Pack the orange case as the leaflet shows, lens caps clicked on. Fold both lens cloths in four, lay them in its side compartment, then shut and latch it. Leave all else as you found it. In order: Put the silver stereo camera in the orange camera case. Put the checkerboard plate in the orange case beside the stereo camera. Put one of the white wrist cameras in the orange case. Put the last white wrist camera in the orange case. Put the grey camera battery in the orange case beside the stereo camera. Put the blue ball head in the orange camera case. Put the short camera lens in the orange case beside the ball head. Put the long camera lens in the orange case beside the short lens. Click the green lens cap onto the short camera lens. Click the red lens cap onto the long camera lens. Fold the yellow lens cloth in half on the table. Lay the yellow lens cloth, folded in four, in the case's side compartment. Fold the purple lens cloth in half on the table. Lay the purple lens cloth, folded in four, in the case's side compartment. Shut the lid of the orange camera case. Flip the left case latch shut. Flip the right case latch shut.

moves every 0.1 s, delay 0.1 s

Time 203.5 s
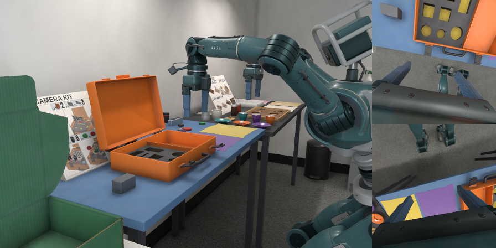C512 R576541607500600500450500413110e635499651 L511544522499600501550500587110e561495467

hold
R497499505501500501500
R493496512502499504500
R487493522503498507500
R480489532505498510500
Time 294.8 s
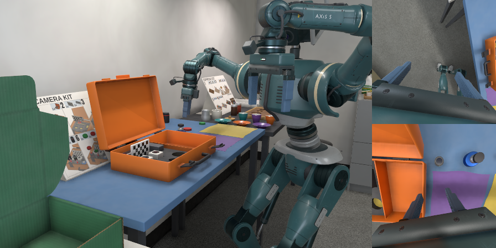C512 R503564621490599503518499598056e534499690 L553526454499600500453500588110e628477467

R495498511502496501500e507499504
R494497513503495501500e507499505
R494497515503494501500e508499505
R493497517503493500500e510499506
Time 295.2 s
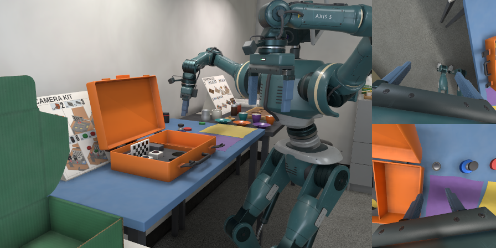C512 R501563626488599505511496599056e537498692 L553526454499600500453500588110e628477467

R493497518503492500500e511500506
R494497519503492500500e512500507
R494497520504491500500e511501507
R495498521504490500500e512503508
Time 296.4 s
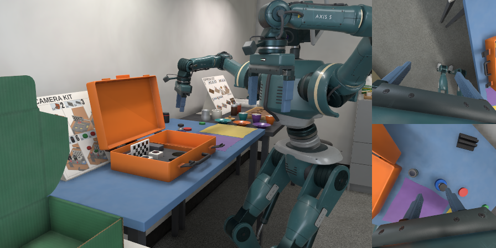C512 R495563652488599510466486593056e553505702 L553526454499600500453500588110e627477467

R502508514500487497500e507514504
R502508513500486496500e507515505
R502508511500486496500e505515504
R502510509499487497500e505514503
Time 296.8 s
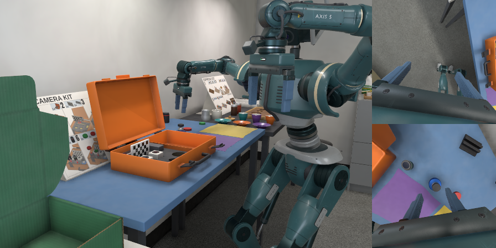C512 R495566659491599508447488584056e556511704 L553526454499600500453500588110e628477467

R502510507499487497500e505513503
R502509506499487497500e503514502
R501509504499487497500e500514501
R501509503498488497500e501511501
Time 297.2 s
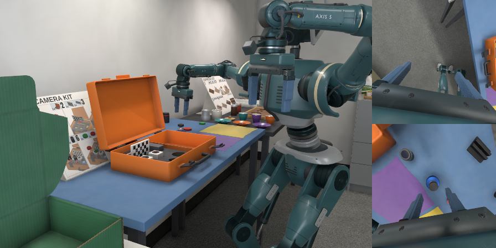C512 R496570662494600505431492572056e558517705 L553526454499600500453500588110e627477467

R501509502498489497500e500510501
R501508501499490498500e500511501
R500507500499490499500e499510501
R501506500499491499500e500509500 Le500501499
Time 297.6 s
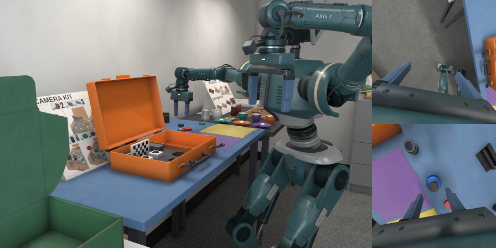C512 R496574663498600502419497558056e558522706 L553526454499600500453500588110e628477467

R501504500499493499500e501506500
R500504500499495499500e499505499
R500504500499496499500e500504500
R500502500499497499500e500502500
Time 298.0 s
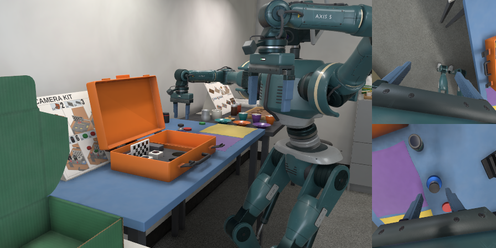C512 R497576663499600501413499549056e558525706 L553526454499600500453500588110e628477466

Re500501500
R500500499500499500500
hold
hold
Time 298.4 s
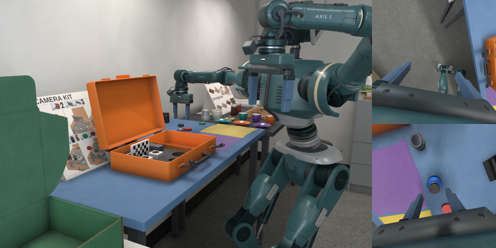C512 R497577663500600500411500546056e558526706 L553526454499600500453500588110e628477466

R500509501
R500519501
R499522501
R499521500
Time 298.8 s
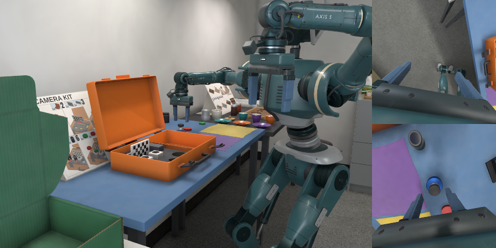C512 R497581663500600500411500546056e558526706 L553526454499600500453500588110e628477466

R500521500
R500519501501501500500
R500512501
hold
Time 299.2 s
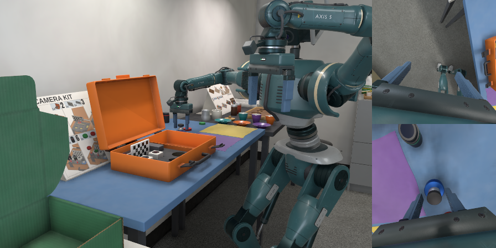C512 R496590663500600500411500546056e557525705 L553526454499600500453500588110e628477466

hold
R500499499500500500492
hold
R500500500500500500492
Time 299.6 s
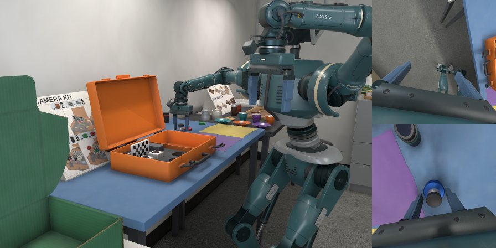C512 R496591663500600501411500546052e557525705 L553526454499600500453500588110e628477466

R500500500500500500492
R500500500500500500492
R500500500500500500492
R500500500500500500492
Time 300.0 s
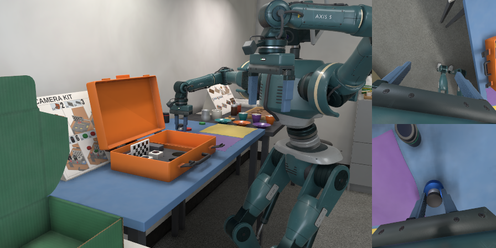C512 R496591663500600500411500546036e557525705 L553526454499600500453500588110e628477466

R500500500500500500492
hold
R500500500500500500492
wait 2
R500492500
R500482500e504504501
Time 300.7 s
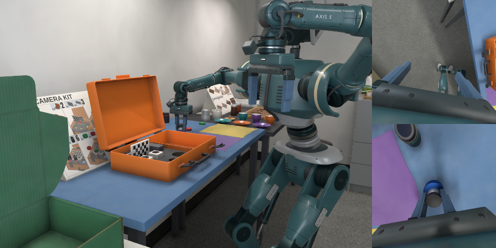C512 R496591663500600500411500546031e557525705 L553526454499600500453500588110e628477466

R501471499e504505501
R502465497
R505466491499500500500
R507471483
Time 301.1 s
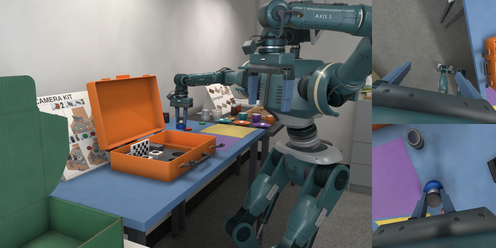C512 R497579663500600501411500546031e558526706 L553526454499600500453500588110e628477466

R509475470
R510479459
R509485456
R507490457
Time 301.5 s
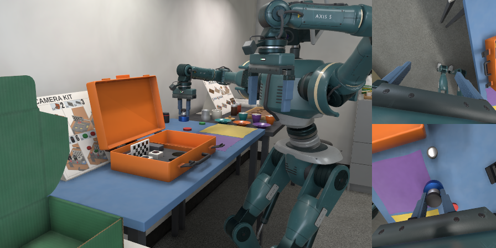C512 R501568651500600500411500546031e552525704 L553526454499600500453500588110e628477466

R505493458
R502495459
R499496459
R498497457
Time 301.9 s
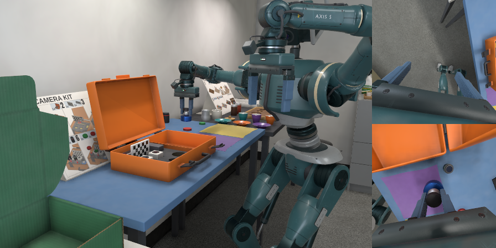C512 R504565632500600500411500546031e538522697 L553526454499600500453500588110e628477466

R497497456
R496497457e466491469
R495498457e468490466
R495498456500500501500e470492465
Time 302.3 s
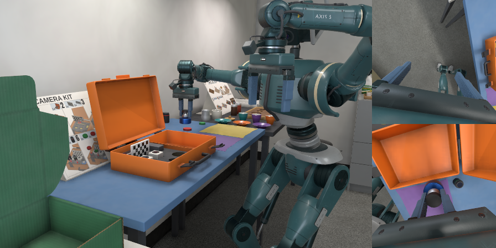C512 R503564613500600500411500546031e522519685 L553526454499600500453500588110e628477466

R496499456e473492463
R497499456e476493462
R498499456
R499500455
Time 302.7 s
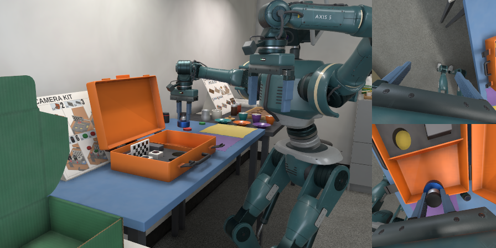C512 R501564593500600501411500546031e509516667 L553526454499600500453500588110e627477467

R500502453
R501503452
R500505455
R498506459
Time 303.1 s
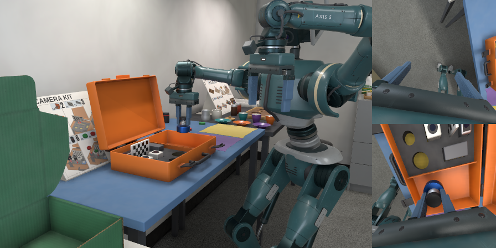C512 R501565573500600501411500546031e502515647 L553526454499600500453500588110e627477467

R497509466
R496513474
R495520481
R495525487
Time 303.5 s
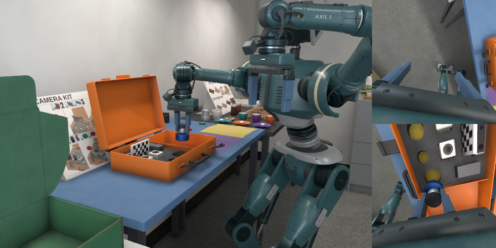C512 R500569557500600500411500546031e500516632 L553526454499600500453500588110e627477467

R496522493
R498514497
R499506498500500501500
hold
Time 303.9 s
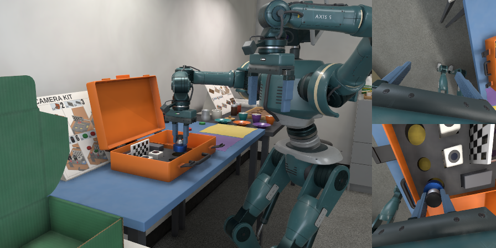C512 R499578553500600500411500546031e500521628 L553526454499600500453500588110e627477467

R501500500
hold
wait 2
R499499501
R498500503
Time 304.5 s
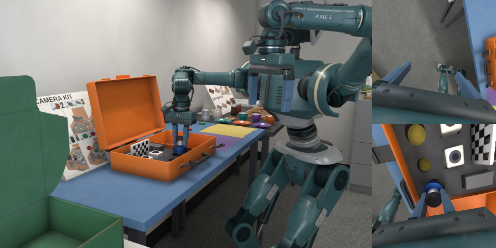C512 R499579553500600500411500546031e500521627 L553526454499600500453500588110e627477467

R498501504
R499501503
R500501501
R500502500
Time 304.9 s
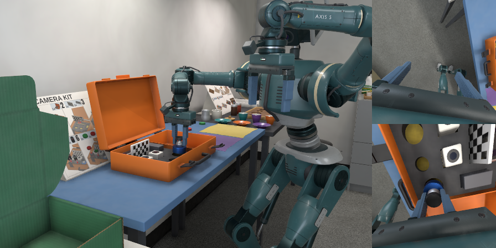C512 R498579554500600500411500546031e500521629 L553526454499600500453500588110e627477467

R500502500
R500502500
R500502500
R500502500
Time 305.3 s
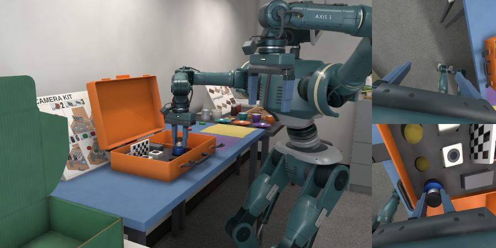C512 R498580554500600500411500546031e500522629 L553526454499600500453500588110e628477467

R500503500
R500503500
R500503500
R500503500
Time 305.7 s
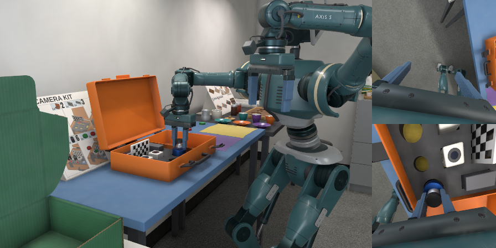C512 R498582554500600500411500546031e500523629 L553526454499600500453500588110e628477467

R500504500
R500504500
R500504500
R500504500e499499500
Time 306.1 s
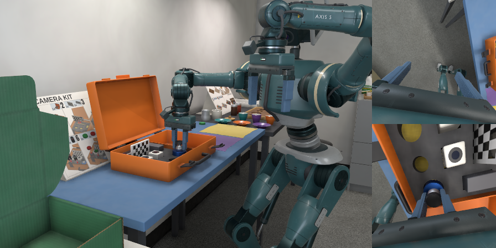C512 R498584554500600500411500546031e500523629 L553526454499600500453500588110e627477467

R500505500e500499500
R500505500
R501505500
R501506500
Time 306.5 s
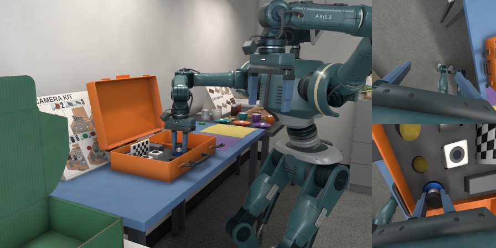C512 R498586554500600500411500546031e500524628 L553526454499600500453500588110e627477467

R500499500
hold
hold
hold
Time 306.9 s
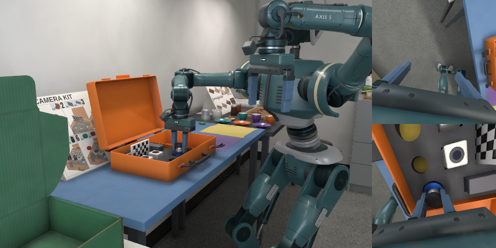C512 R498586554500600500411500546031e500524628 L553526454499600500453500588110e628477466

hold
hold
R501500500500500500511
hold
hold
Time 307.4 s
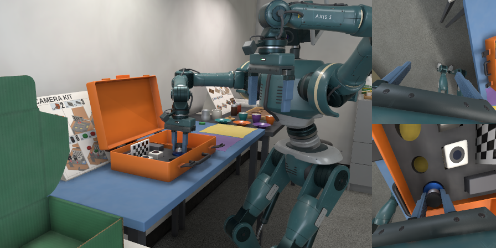C512 R498586554500600500411500546036e500524628 L553526454499600500453500588110e628477466

hold
R500496500
R500488500
R500479500
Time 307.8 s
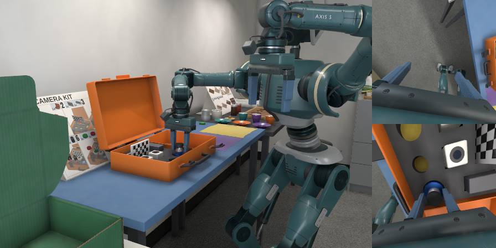C512 R498584554500600500411500546042e500523628 L553526454499600500453500588110e627477467

R500471500
R499472502498500500516
R500480505496500502500
R500488512495500503500
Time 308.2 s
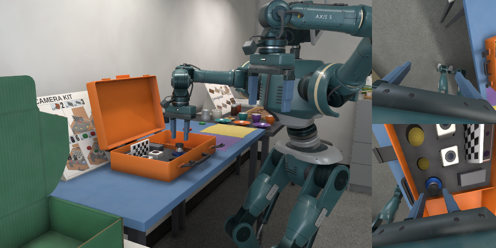C512 R498573555499600498411500546047e500519630 L553526454499600500453500588110e627477467

R500491522494500503500
R500492531493500503500
R501493539492501504500
R501495544493501504500
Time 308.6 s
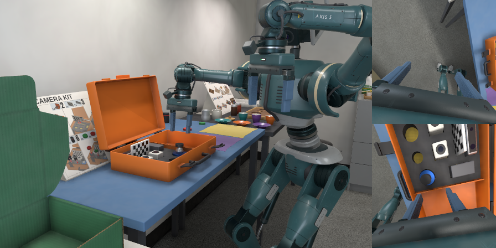C512 R498569566494599488411500546058e501518644 L553526454499600500453500588110e628477466

R500496546493500503500
R499497545493500503500
R499498543493500504500
R499499540494500503500
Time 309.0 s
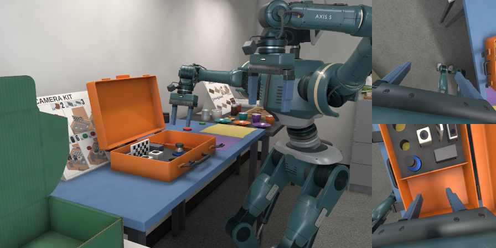C512 R498567586488596477412500547058e510520670 L553526454499600500453500588110e628477466

R498501539495501502500
R498503539495501503500
R498504540495501503500
R498505540496501502500
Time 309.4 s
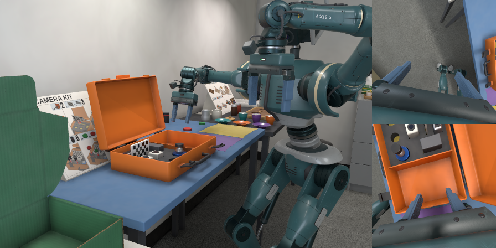C512 R497568603483593468412500548058e527522690 L553526454499600500453500588110e628477466

R497507539496501503500
R495509538495501503500
R493510536495501502500e540504516 Le500500500
R490511532496501502500
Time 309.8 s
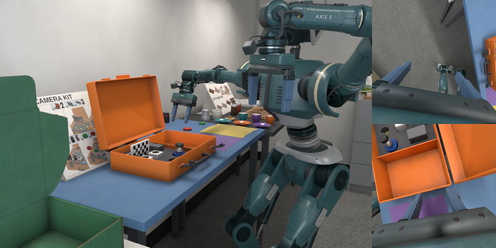C512 R495571620479590462413500549058e547523702 L553526454499600500453500588110e628477466

R488512527496500503500
R487515522497500502500
R487516517
R488515512
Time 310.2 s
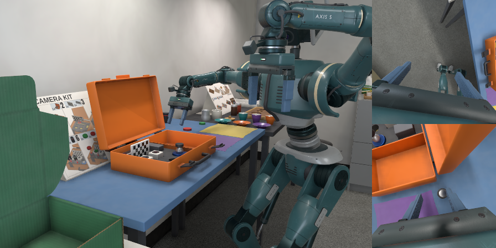C512 R489577631476587457413500550058e557524705 L554526454499600500453500588110e628477466

R491512508
R495507504
hold
hold
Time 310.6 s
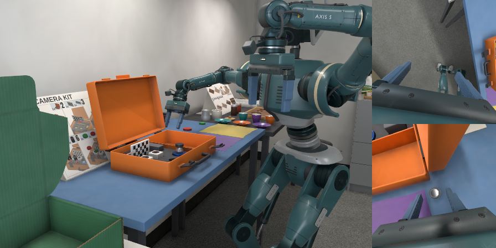C512 R486581634476587457413501550058e556524705 L553526454499600500453500588110e628477466

R500500500
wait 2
R500508499
R500516499
R499518499
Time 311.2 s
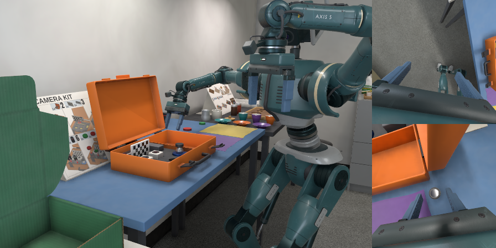C512 R486584634476587457413500550058e556524705 L553526454499600500453500588110e628477466

R499518499
R499518499500501501500
R500517499
R500510499
